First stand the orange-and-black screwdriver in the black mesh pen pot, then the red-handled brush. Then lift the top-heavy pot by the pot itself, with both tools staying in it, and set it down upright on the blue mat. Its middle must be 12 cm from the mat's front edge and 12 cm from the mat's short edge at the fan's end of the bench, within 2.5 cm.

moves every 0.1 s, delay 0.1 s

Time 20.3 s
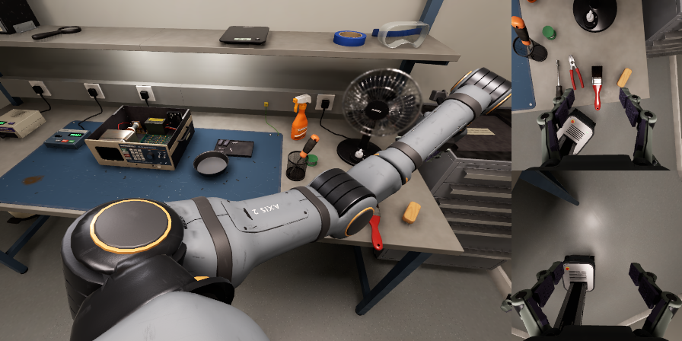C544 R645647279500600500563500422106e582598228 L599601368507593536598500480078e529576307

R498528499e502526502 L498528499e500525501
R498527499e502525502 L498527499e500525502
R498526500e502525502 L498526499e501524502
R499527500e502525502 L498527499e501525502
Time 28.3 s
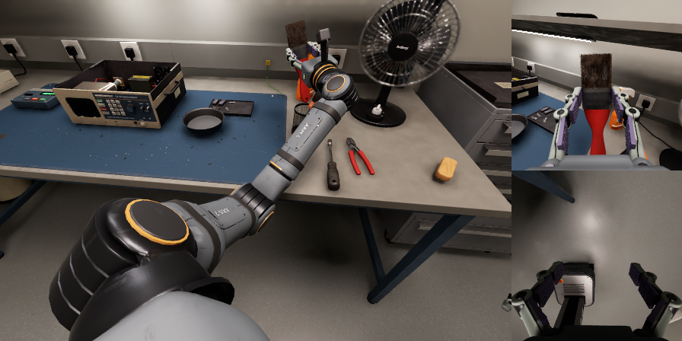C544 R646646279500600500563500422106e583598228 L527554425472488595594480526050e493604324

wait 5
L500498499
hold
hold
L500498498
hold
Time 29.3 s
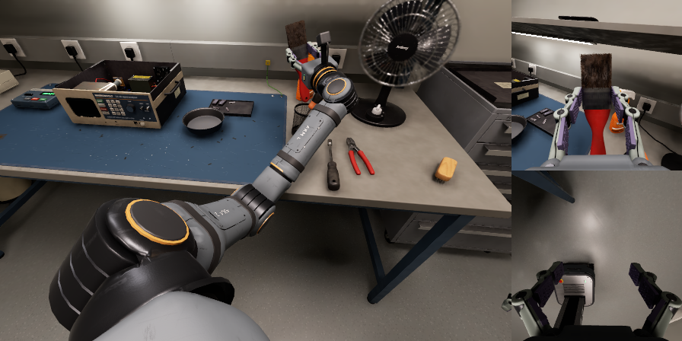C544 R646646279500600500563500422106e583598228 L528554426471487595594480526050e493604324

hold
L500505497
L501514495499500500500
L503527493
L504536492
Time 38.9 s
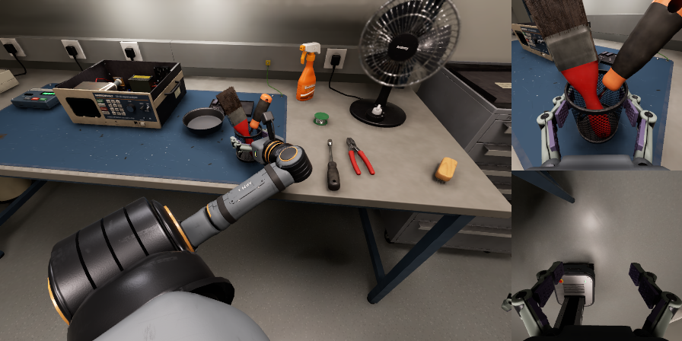C544 R646646279500600500563500422106e583598228 L490604392450526583586500551078e451619310

L499504499500500500528
hold
hold
hold
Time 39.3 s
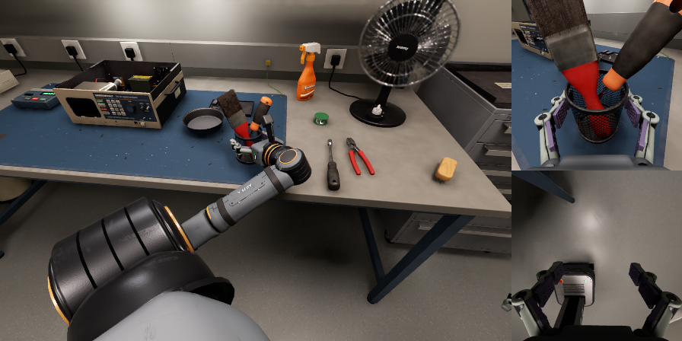C544 R646646279500600500563500422106e583598228 L490605392450526583586500551091e450619309

hold
hold
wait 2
L503497494
L506495488
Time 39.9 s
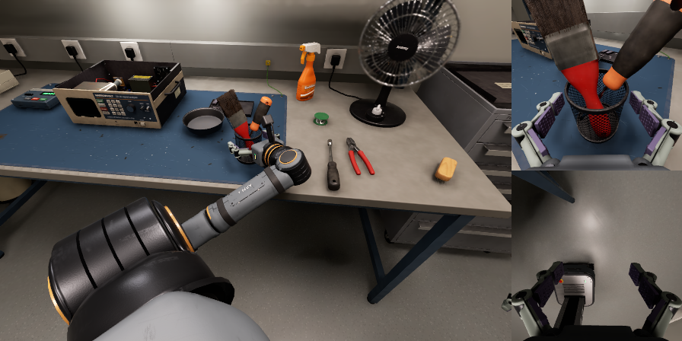C544 R646646279500600500563500422106e583598228 L490606392450527583586500551106e451619309

L514491476
L520486465
L524480457
L525474454
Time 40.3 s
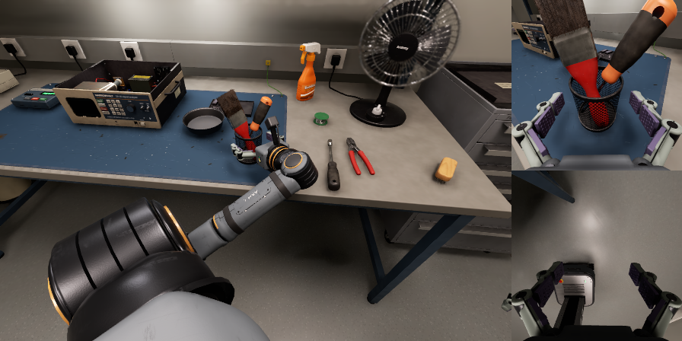C544 R646646279500600500563500422106e583598228 L495603384451527583586500551106e462625299

L523470458501499500500
L518470465
L513475475
L508481483
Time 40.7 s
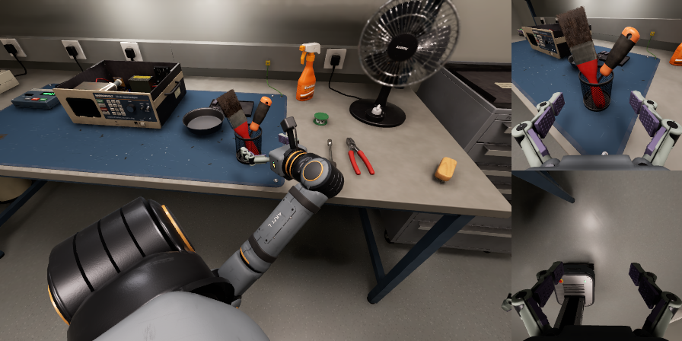C544 R646646280500600500563500422106e583598228 L502595372450527583586500552106e481628283

L504488491
hold
hold
hold
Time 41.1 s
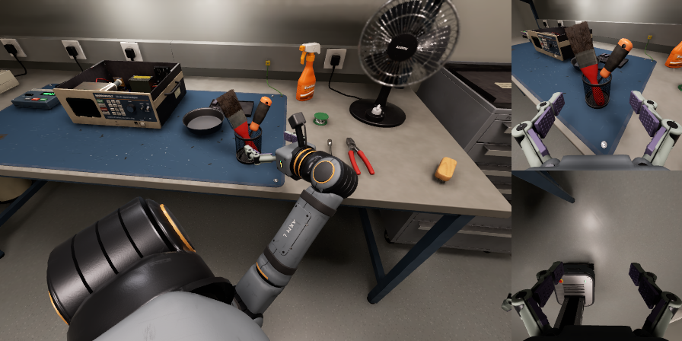C544 R646646279500600500563500422106e583598228 L504591369450526582586500552106e486627279

hold
hold
hold
hold
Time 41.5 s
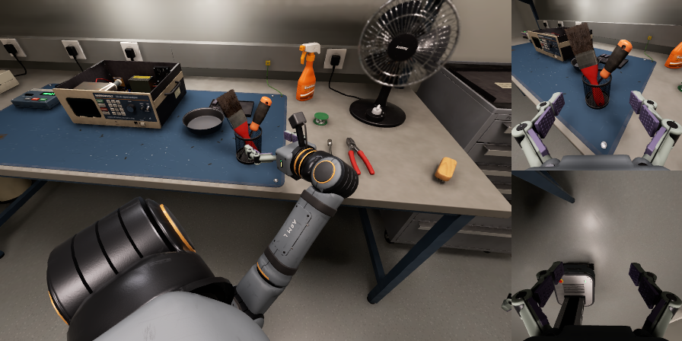C544 R646646279500600500563500422106e583598228 L504591369450526583586500552106e486627279

hold
hold
hold
hold
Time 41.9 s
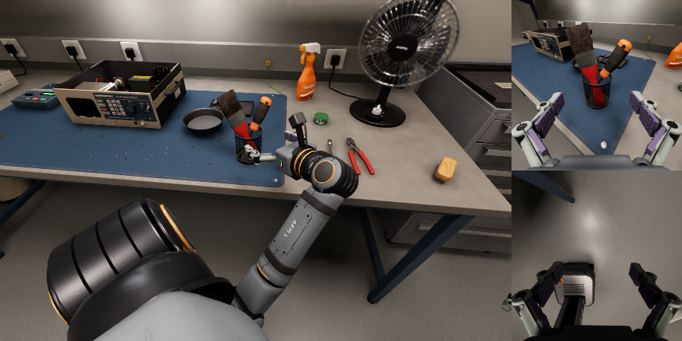C544 R646646279500600500563500422106e583598228 L504591369450526583586500552106e486627279

done
